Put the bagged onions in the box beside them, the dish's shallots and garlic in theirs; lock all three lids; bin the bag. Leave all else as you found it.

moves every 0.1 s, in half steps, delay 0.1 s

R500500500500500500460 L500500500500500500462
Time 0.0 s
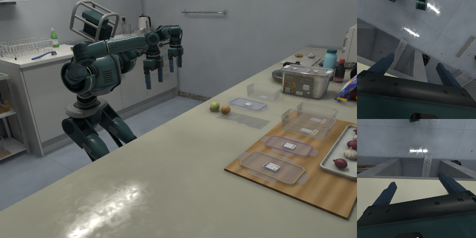C524 R468603580501600500540499592110e396561561 L493609668500600501539499592110e473565739

R500500500501516498500 L505502497501516498500
R502500499499542496500 L511506491499544496500
R505500497499560496500 L514510485499564496500
R505500497500568494500 L516510486500572494500e507510490
R505500497500574492500 L518510486502578492500e507510490
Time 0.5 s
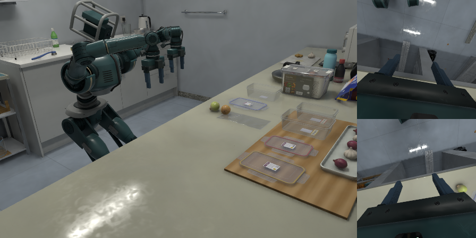C524 R469603579503600499567498574074e395560561 L496610666503600500568498573078e474567738

R503500497501578490500 L519510485502584492500e508510488
R503500497503582490500e486480506 L521514483504588493500
R505500497503586490500 L522514481505590491500
R505498497505588489500 L522514479507592490500
R505500497508588488500 L524514480507594490500
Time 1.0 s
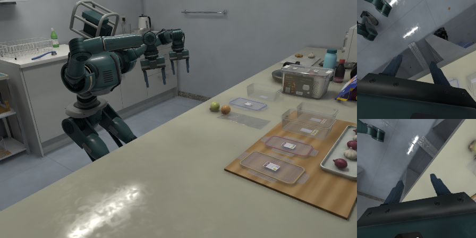C524 R470603579510599496599490508070e392556563 L501613661509600498600491502072e477570734

R505500495508590486500e485482508 L524514480509594490500e507512483
R505500497510590486500e489488503 L524512480509594490500e505508483
R504498499510590486500 L522512479511594489500e505508483
R503500497512588487500e490496499 L522514479513592489500e506512485
R505498497514586485500e492506492 L522514481513588489500e506512485
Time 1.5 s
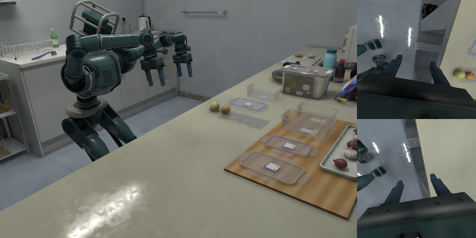C524 R471603578519598493564482426070e388552564 L508618655517599497557488419072e479575729

R505498495514584485500 L521510483513584489500e503508488
R505500497514582485500 L518510486513578489500e503506490
R504500499514578485500e493502494 L516510488513574489500e502506492
R503500497514572485500 L514508487511562491500
R504502495516568486500 L512508487508546494500
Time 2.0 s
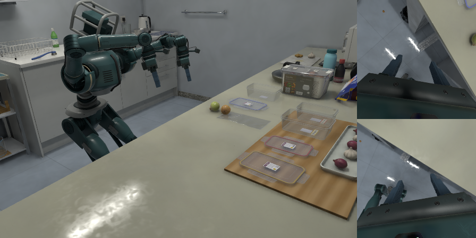C524 R472603577526596490495491401070e386553562 L513620651523597495491497400072e480577726

R505498497513556489500 L508506492505526497500
R504498499508540492500 L505502497502510499500
R502500499505522495500
R500500500502508499500
hold
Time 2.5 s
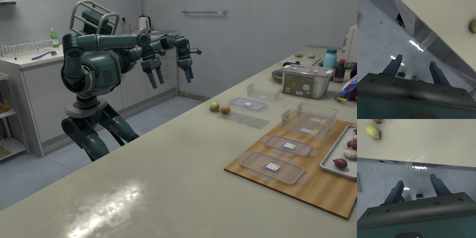C524 R473603576529595489464500407070e385552563 L514621650523597495479500402072e480577725

R500500500500500500500
hold
B504501497
B514505489
B528510478
B542514467
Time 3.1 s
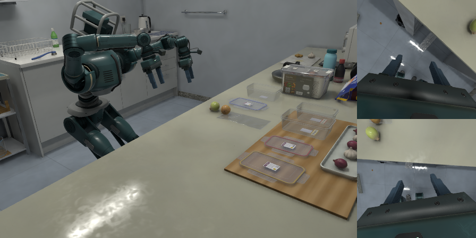C524 R474602575529595488462500407070e386552562 L516620648524597494478500403072e483577723

B551517460
B556519457
B556519456
B553517459
B545515464
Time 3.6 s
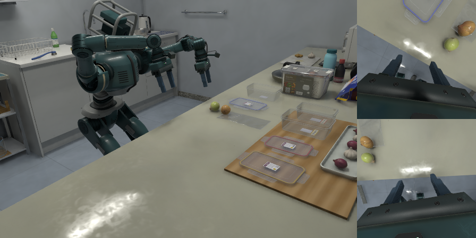C524 R488603556526595484448500415070e400552557 L541621621522597491462500407072e524577698

B534511473
B520507483
B508503492
B503506487
B507514471
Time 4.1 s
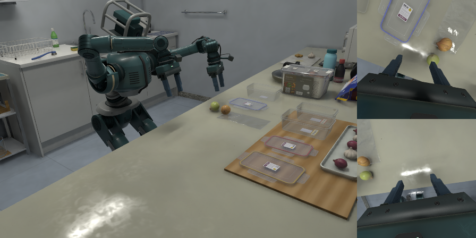C524 R492603546525595482442500419070e403552555 L550621607521597489455500411072e536577687

B513522453
B518527443
B519528441
B517525446
B512519459
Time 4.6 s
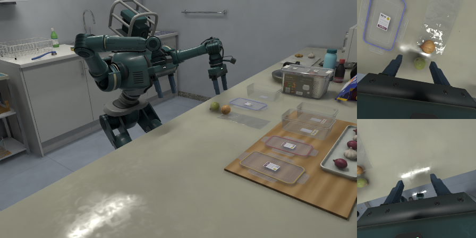C524 R483603539521595478428500431070e396552565 L551621589519597485440500420072e553577669

B507511477
hold
hold
hold
hold
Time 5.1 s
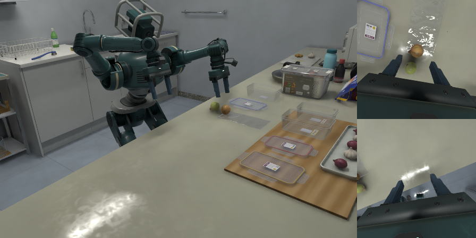C524 R480603537520595477424500435070e396552567 L550621583518597484435500424072e556577664

hold
L505526495
L513550489
L516564486
L516562486
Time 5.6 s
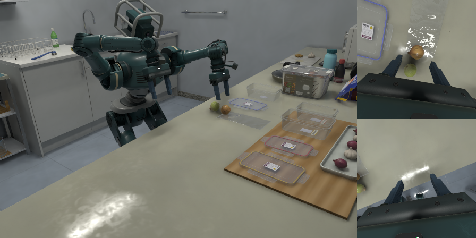C524 R479603537520595477424500435070e395552567 L552628581518597484435500424072e557582663

L516560488
L513554489
L508532494
L503510497
hold
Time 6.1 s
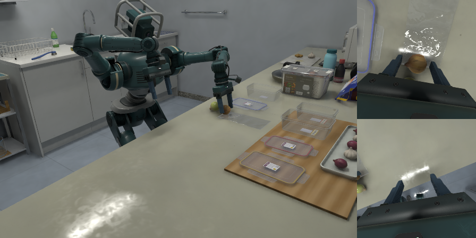C524 R480603537520595477424500435070e396552567 L555640579518597484435500424072e557587662

hold
L500500500500498500496
hold
L500500500500500500496
hold
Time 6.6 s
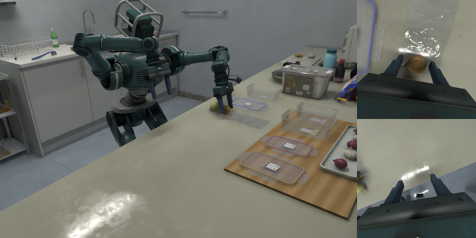C524 R479603537520595477424500435070e396552567 L555640579518597484435500424064e557587662

L500500500500500500496
hold
L499500502500500500496
hold
L500500500500500500496
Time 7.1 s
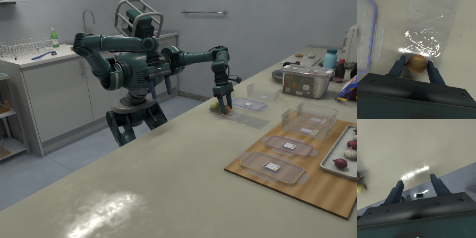C524 R479603537520595477424500435070e395552567 L555640579518597484435500424056e557587662

hold
L500500500500500500496
L500500500e498492499
L500500500500500500496
hold
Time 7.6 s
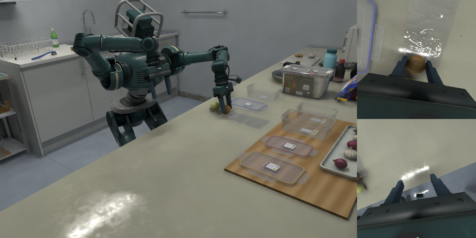C524 R479603537520595477424500435070e395552567 L555640579518597485435500424046e557586662

L500500500500500500496
hold
L500494500
L500468500
L502438501
L505416505
L515412513
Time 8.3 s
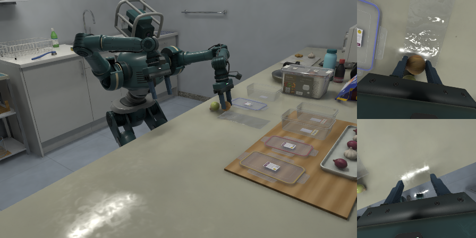C524 R479603537520595477424500435070e396552567 L556632579518597484435500424046e556582662

L541436532e508474531
L565466549e519486549
L579488559e525500559
L580498562501498502500e524508556
L580502562e521512558
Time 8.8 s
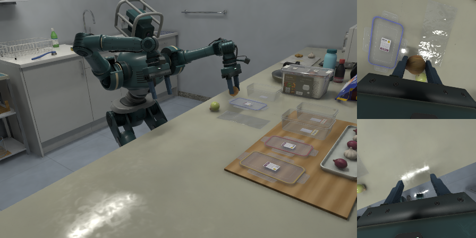C524 R480603537520595477424500435070e395552567 L570620590518597485436500423046e561579674

L580502562e518510555
L580502562e515510552
L580500562500498500500e512510547
L582502562e509508542
L582502562502498501500
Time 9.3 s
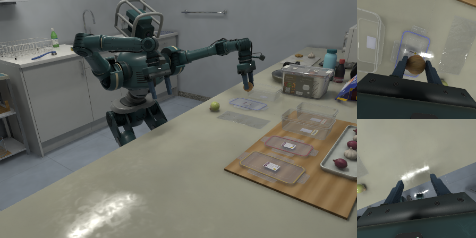C524 R479603537520595477424500435070e395552567 L592620607517597485437499423046e565582688

L580500562
L578502561502498501500
L580502562
L577502559500498500500
L567500550
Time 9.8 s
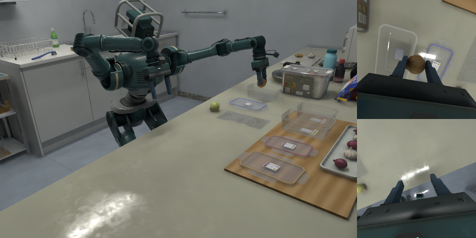C524 R480603537520595477424500435070e395552567 L614621624516598487438500422046e566585694

L551500539
L529500523e500494500
hold
hold
L499500498
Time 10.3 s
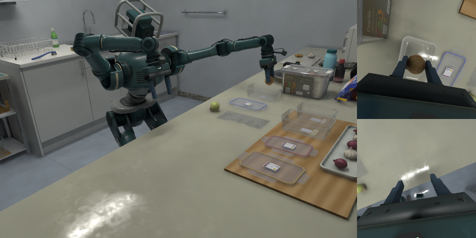C524 R479603537520595477424500435070e395552567 L623621631516598487438500421046e566584694

hold
hold
L500524500
L500548500
L500560500
L500556500
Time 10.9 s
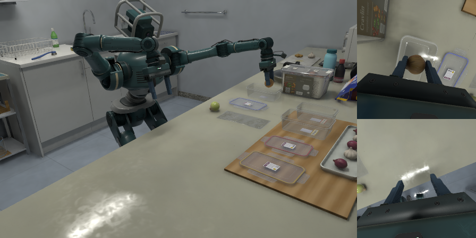C524 R480603537520595477424500435070e395552567 L623628631516598487438500421046e566588695

L498554499
L500550500
L500530500
hold
hold
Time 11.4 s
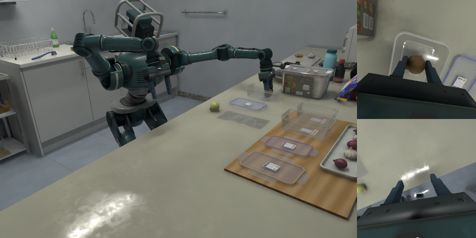C524 R480603537520595477424500435070e395552567 L623639631516598487438500421046e567592697

L500500500
L500500500500498500510
L500500500
hold
hold
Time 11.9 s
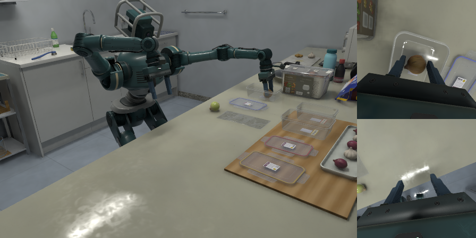C524 R479603537520595477424500435070e395552567 L623639631517598487439500421056e567592697

L500496500
L500468500
L496440499e496468493
L481424493e496466493
L464424486e495470496
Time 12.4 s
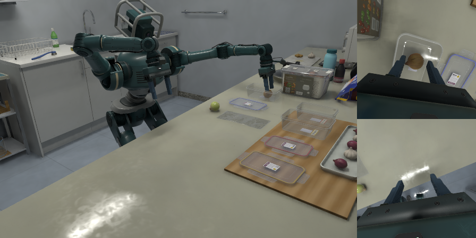C524 R479603537520595477424500435070e396552567 L621628630517598487439500421056e566587696

L439452473e496480505
L415484462e497488512
L406502459500498500500
L405504461
L404502458
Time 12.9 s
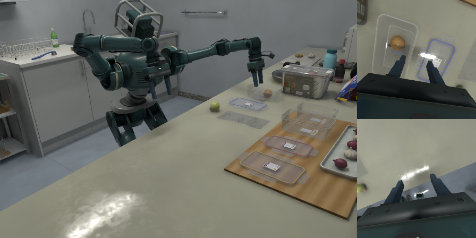C524 R479603537520595477424500435070e396552567 L600622621518598487440500420056e566584698

L404504458500498500500
L404502457
L406502459e495484472
L406502459500500500500
L406502459498498499500
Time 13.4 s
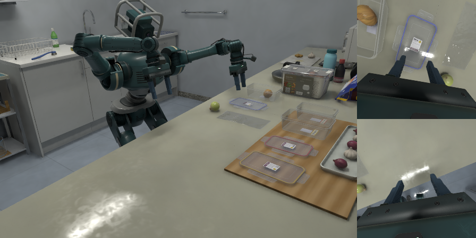C524 R480603537520595477424500435070e396552567 L577623611518597487440500420056e565583693

L404502457
L406502457
L406502459500500500500
L407502460501498498500e479478442
L420502465
